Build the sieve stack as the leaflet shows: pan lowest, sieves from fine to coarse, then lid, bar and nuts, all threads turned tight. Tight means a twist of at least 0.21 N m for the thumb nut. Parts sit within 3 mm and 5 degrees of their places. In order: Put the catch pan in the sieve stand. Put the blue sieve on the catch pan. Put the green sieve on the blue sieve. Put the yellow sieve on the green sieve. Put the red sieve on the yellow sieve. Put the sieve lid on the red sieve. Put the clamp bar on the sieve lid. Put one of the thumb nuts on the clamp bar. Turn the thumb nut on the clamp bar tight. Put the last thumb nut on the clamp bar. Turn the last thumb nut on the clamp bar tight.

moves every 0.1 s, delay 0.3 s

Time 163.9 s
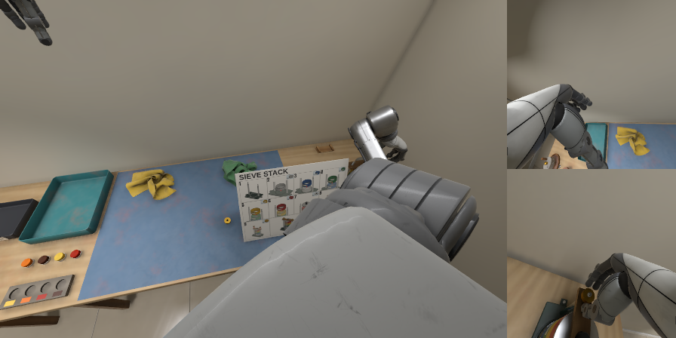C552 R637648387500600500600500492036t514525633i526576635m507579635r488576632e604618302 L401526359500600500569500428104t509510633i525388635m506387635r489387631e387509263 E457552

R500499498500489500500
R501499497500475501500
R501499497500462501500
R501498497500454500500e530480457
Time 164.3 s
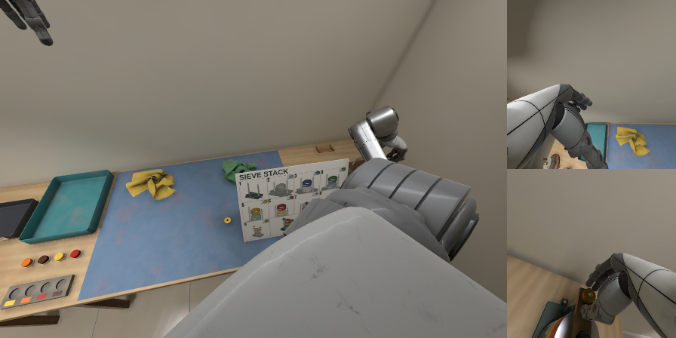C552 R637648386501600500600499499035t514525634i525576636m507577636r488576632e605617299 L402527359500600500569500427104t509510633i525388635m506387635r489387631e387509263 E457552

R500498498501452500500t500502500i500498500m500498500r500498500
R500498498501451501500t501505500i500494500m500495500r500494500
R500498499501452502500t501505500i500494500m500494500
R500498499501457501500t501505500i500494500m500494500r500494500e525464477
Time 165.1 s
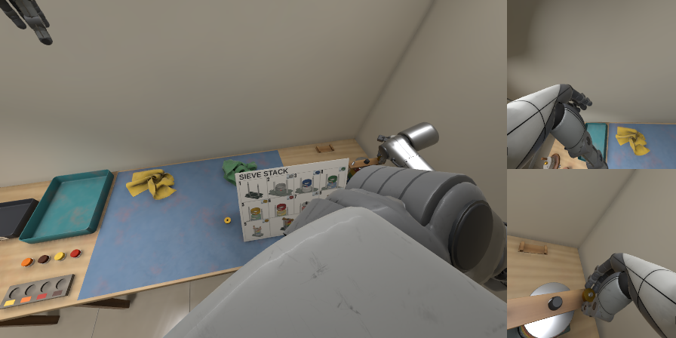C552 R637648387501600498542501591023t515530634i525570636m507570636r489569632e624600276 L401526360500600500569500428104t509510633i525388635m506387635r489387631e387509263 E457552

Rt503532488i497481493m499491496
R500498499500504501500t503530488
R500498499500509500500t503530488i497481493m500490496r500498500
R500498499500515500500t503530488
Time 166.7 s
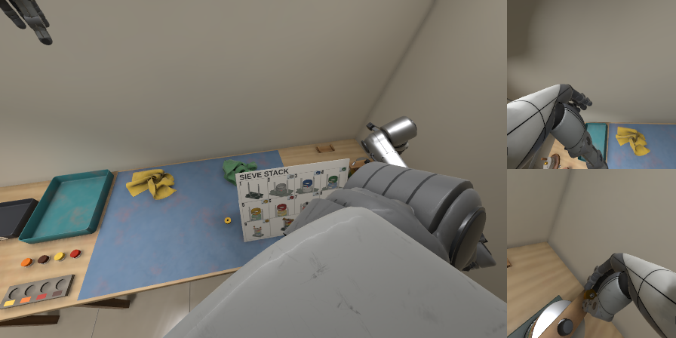C552 R637648387500600501590500544017t516534633i526564634m507571636r489562632e614612286 L402526359500600500569500427104t509510633i525388635m506387635r489387631e388509262 E457552

R502499494499523500500t502529488i497487495m500483493r500499500
R502499493499523500500t502528489m499482493
R502499492499522500500t502527489i497489496e488503523
R502499491498516500500t502527489
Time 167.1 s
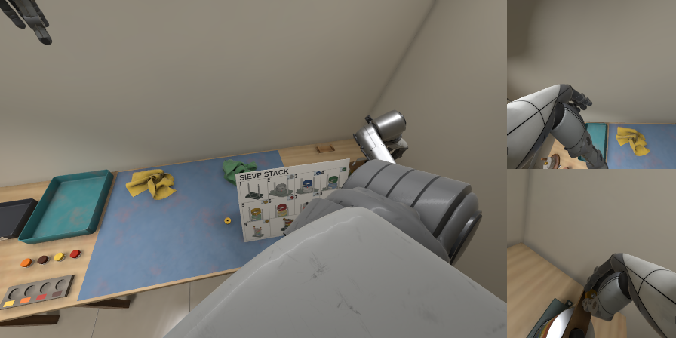C552 R637648387500600501599500514015t516536633i525562634m508572636r489562632e608616294 L402527359500600500569500427104t509510633i525388635m506387635r489387631e387509261 E457552

Rt503528488i497487495m499485495
Rt503528488
Rt503528489
Rt502522492i498490496m500488496
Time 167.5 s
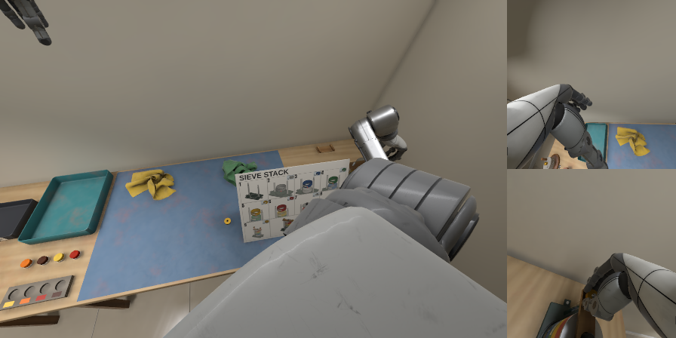C552 R637648387500600501600500493014t516537633i525561634m507572636r489561632e604617300 L402527359500600500569500427104t509510633i525388635m506387635r489387631e387509261 E457552

Rt501508498i499496499m500495499
R501499490499500500500t500499500i499500500m500499500
R501499490i500500499m499500500r500501500
Rt500501499i499499499m500501499r500502500
Rt500502499i499497499r500502500
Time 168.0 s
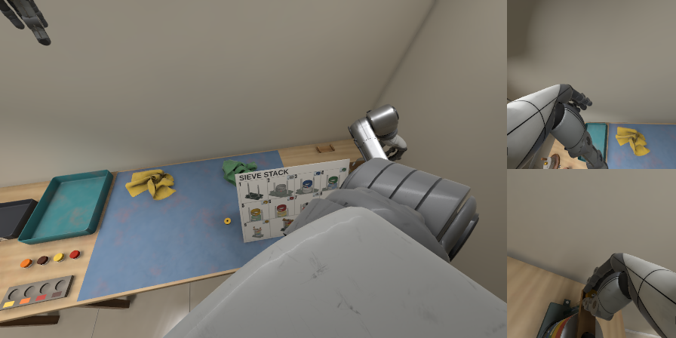C552 R637648387500600501600500492016t516535634i525562635m507573637r489561632e604617300 L402527358500600500569500428104t509510633i525388635m506387635r489387631e387509261 E457552

Rt500502499i498497499m500503500r500503500
Rt500498499i499503499m500506500r500507500
Rt499496500i499507499r500509500
Rt499495500i499509499m500502499r500510500
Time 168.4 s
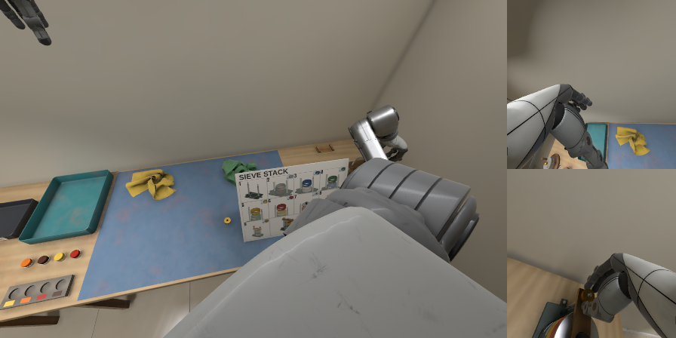C552 R637648386500600500600500492024t515530634i526568636m507574636r489563632e604617302 L401526359500600500569500428104t509510633i525388635m506387635r489387631e387509263 E457552

Rm500498499r500507500
Ri500502501
Rt500500501
R500499499500496500500
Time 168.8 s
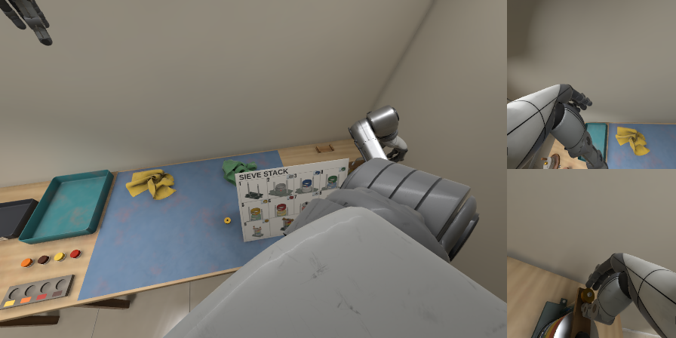C552 R637648386500600500600500492035t515526634i525576634m507578635r488574632e604617301 L401526359500600500569500428104t509510633i525388635m506387635r489387631e387509263 E457552

R500499498500489500500
R501499498500475500500
R501499497501462500500
R501498497501454501500e529480456
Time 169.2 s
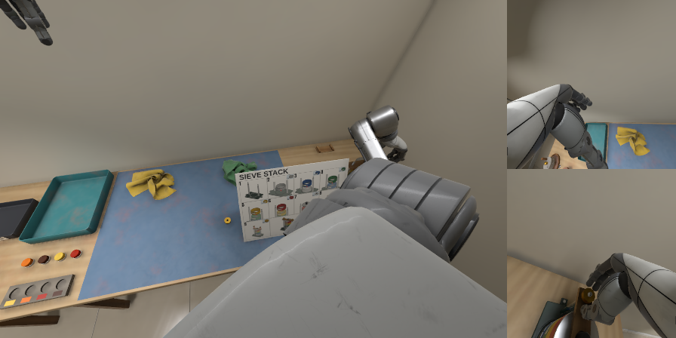C552 R637648386500600499600500496035t514525634i525577636m507577635r488576632e605617299 L402527359500600500569500428104t509510633i525388635m506387635r489387631e387509263 E457552

R500498497501452501500t500502500i500498500m500499500r500498500
R500498498501451501500t501506500i500495500m500496500r500494500
R500499499501452501500i500494500m500495500e528465469
R500498499501457501500t501505500i500494500m500495500r500494500
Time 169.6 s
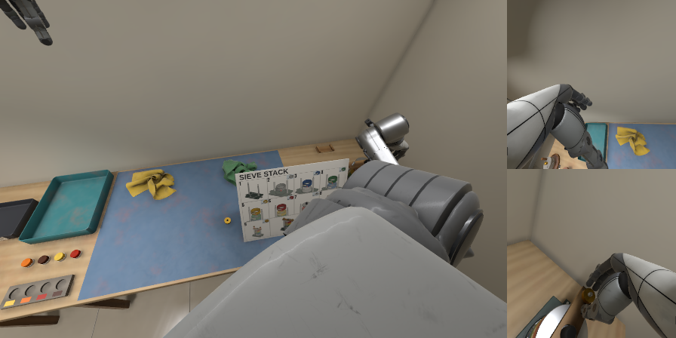C552 R637648386500600499592500540035t514525634i525576636m507577635r488577632e613613288 L402526359500600500569500427104t509510633i525388635m506387635r489387631e387509263 E457552

R500498499502464501500t501504500i500494500m500495500r500494500
R500498498502477501500t500500499i500499499m500495500r500494500
Rt501506499i500495499m500499500
Rt502519494i499489496m500497498
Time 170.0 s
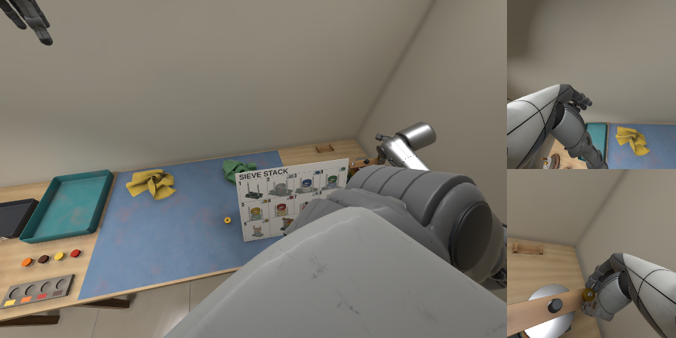C552 R637648386501600498543501590024t515531635i525571636m507571635r488569632e626596274 L401526360500600500569500428104t509510633i525388635m506387635r489387631e387509263 E457552

Rt503529489i498482494m499494496
R500499499500504500500t503532487i497481493m499492496
R500498499500509500500t503531488i497480493m500491497
R500498499500515500500t503530488
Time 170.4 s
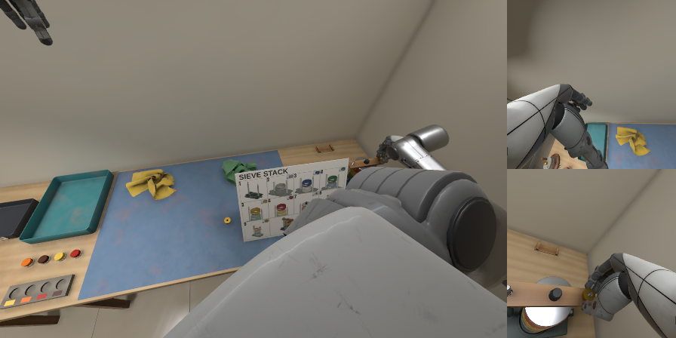C552 R637648386500600500530500596020t516533634i526569636m507570635r489564632e627594273 L401526360500600500569500428104t509510633i525388635m506387635r489387631e387509263 E457552

R500498499500519500500t503530488
R500498499500522500500t503530488
R500499499500523500500t503530488
R500499499500523499500t503530488
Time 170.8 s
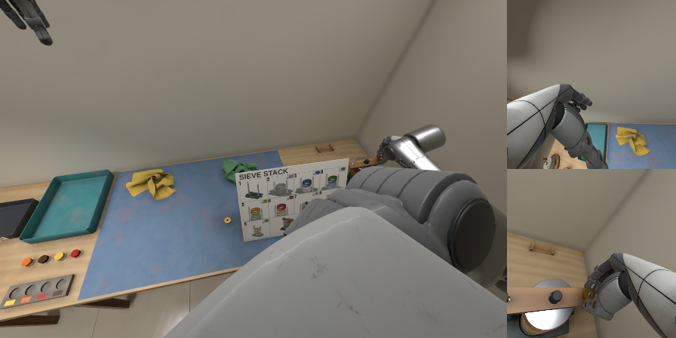C552 R637648386500600500543501590019t516534634i527569636m507569635r488564632e624599274 L401526360500600500569500428104t509510633i525388635m506387635r489387631e387509263 E457552

R501499499500523499500t503530487i496482493
R501499498500523499500t503530487
R502499498500523500500t503531488m499490496
R502499498499523500500t503530488e489510521
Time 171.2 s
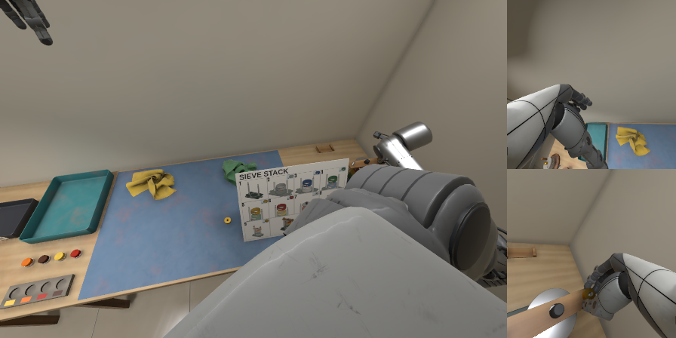C552 R637648386500600500569500572018t516534634i527567635m507570635r488564632e619607279 L401527360500600500569500428104t509510633i525388635m506387635r489387631e387509263 E457552

R503499497499523500500t503530488i496484494
R503498496499523499500t503529488i497486495m500488495
R503498495499523499500t503529488m500487495
R503499494499523499500t503529488
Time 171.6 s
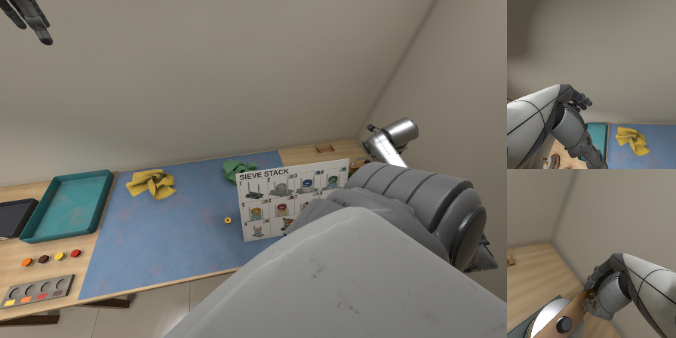C552 R637648387499600500588500548017t516535634i526565635m506571636r488564632e614612286 L402527359500600500569500427104t509510633i525388635m506387635r489387631e388509262 E457552

R503499493499524500500t503529488i497489495m499486494
R503499492499524500500t503528489i497490496m499485494
R503498492499523500500t503527489e489504524
R503498491498516499500t503528488i497489495m499488496
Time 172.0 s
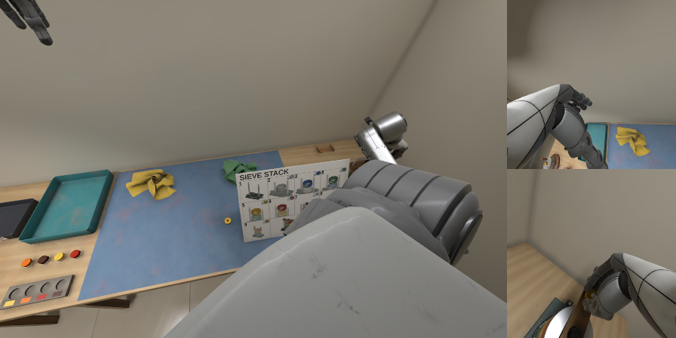C552 R637648387500600501598500518015t516536633i526562634m508573636r488564632e608616294 L402527359500600500569500427104t509510633i525388635m506387635r489387631e387509262 E457552

Rt503529488i497488495m498486496r500499500
Rt503528488r500498500
Rt503528488
Rt502522491i498492497m499488497
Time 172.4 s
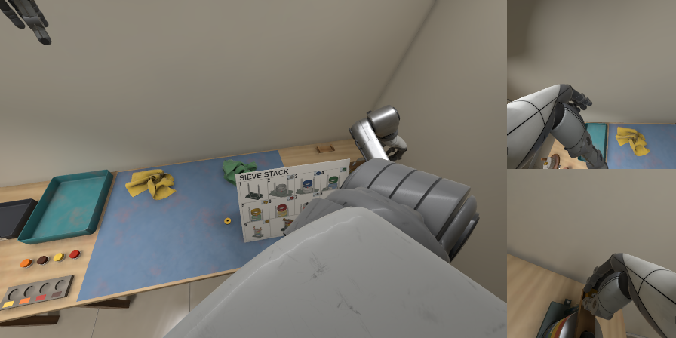C552 R637648387500600501600500493012t517538633i525560633m508574636r488564632e605617300 L402526359500600499569500427104t509510633i525388635m506387635r489387631e387509261 E457552

Rt501509498i499497499m500495499r500501500
Rt500499500i500500499m501500500
Rm500501500r500502500
Rt500501499i499500499r500502500
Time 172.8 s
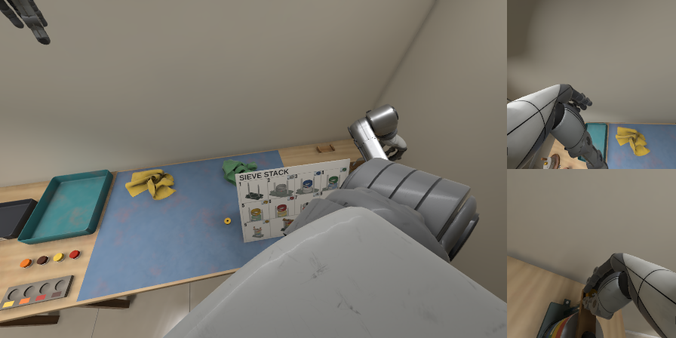C552 R637648387500600500600500493013t517538633i526560634m507574636r488563632e605617300 L402526358500600500569500427104t509510633i525388635m506387635r489387631e387509260 E457552

Rt501504499m500502500r500502500
Rt501503499i498497499m500503500r500503500
Rt500499498i499502499m500505499r500507500
Rt500498499i499505500m500503499r500509500
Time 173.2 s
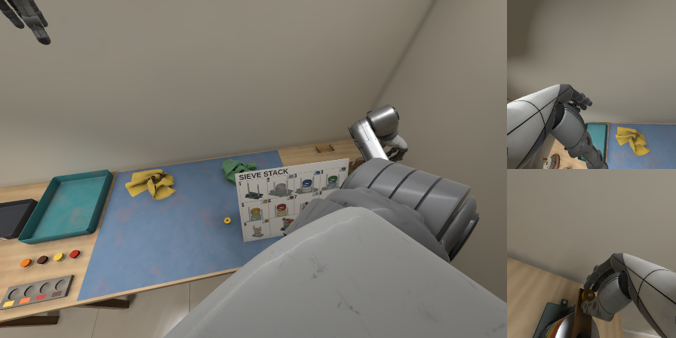C552 R637648386500600500600500492024t515530634i527567635m507575636r488565632e605617301 L402526359500600500569500427104t509510633i525388635m506387635r489387631e387509262 E457552

Rt500498499i499507500m500500499
Rt500498501i498506501m499498500
Ri499503501m499497500
R500498499m500497500
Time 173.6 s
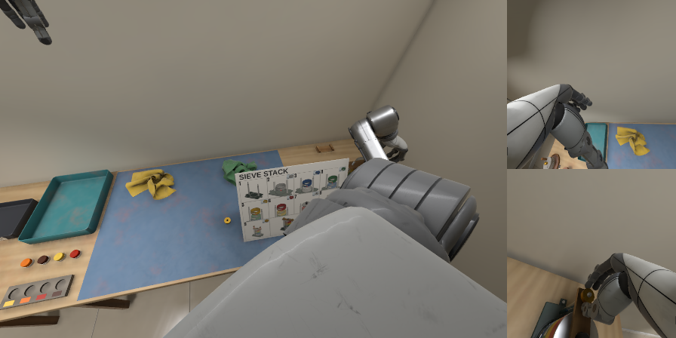C552 R637648386500600499600499492030t515528633i526571634m507579635r488573632e605617301 L401526359500600500569500428104t509510633i525388635m506387635r489387631e387509263 E457552

R500492499i500499500
R500484499
R498482499501497500500
R495483499500493500500t500499500i500501500m500501500r500501499
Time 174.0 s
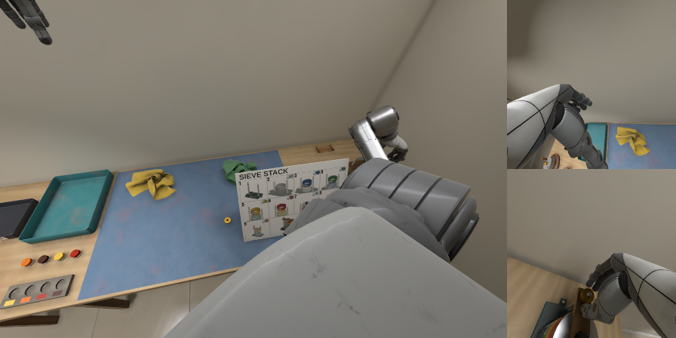C552 R637647386500600499600500492032t515527634i525575635m507575635r488575632e605617301 L401526359500600500569500428104t509510633i525388635m506387635r489387631e387509263 E457552

R485482500500485500500
R474478501500477500500r500501500
R463477502500470501500e511493486
R456478503499467501500e512491488
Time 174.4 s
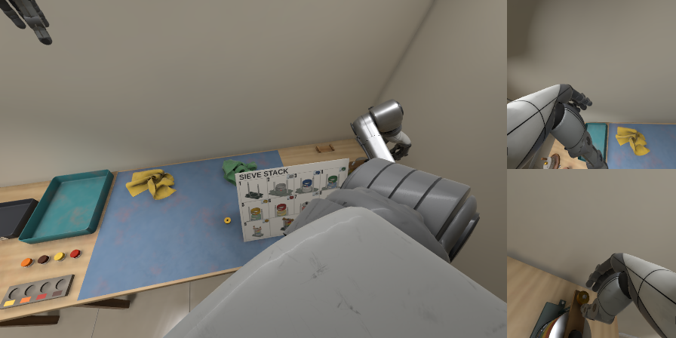C552 R636641386501600500600499499033t515526634i525575635m507576635r488575631e606616301 L402526359500600500569500428104t509510633i525388635m506387635r489387631e387509263 E457552

R450480504499466501500e510491493
R447482505500466501500e508493496
R445484506500466501500e506493500
R444486506500467501500e505493504
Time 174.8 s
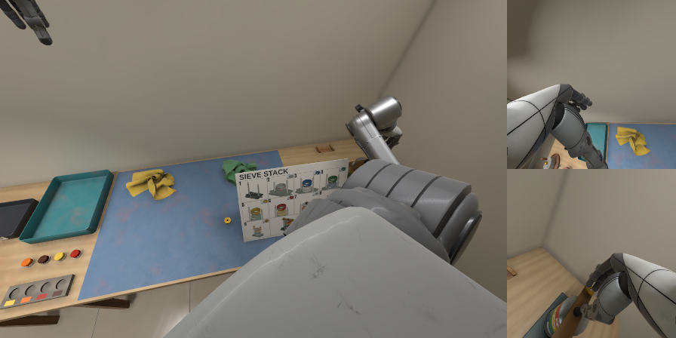C552 R617632388501600499589500546034t514526634i525576635m507576635r488576632e611612295 L401526359500600500569500428104t509510633i525388635m506387635r489387631e387509263 E457552

R443491506499468500500e503493508
R443496506499469500500e501495511
R443503507500472501500e498498513
R444511507500475501500
